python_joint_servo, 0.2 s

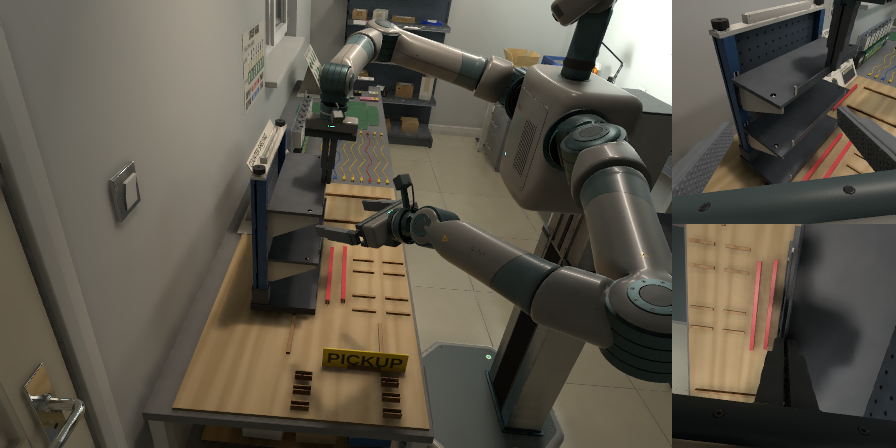R joints 103 16 -101 95 -80 81 -13, 601 -7 339, 3 0 -100, 100 1 3, 3. L joints 61 80 -77 136 52 -18 -146, 542 219 356, 61 -69 -39, -70 -70 13, 128. Torso joints 779. Base. Camera 550 1064 861, 1 -85 -53, -100 -6 7
right.servo_j([1.791, 0.284, -1.758, 1.664, -1.404, 1.417, -0.234])
right.gripper.move(0.003)
left.servo_j([1.071, 1.388, -1.342, 2.365, 0.901, -0.310, -2.546])
left.gripper.move(0.128)
torso.move(0.779)
base.move(0.000, 0.000, 0.000)

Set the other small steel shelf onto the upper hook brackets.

right.servo_j([1.787, 0.284, -1.763, 1.669, -1.416, 1.410, -0.228])
right.gripper.move(0.000)
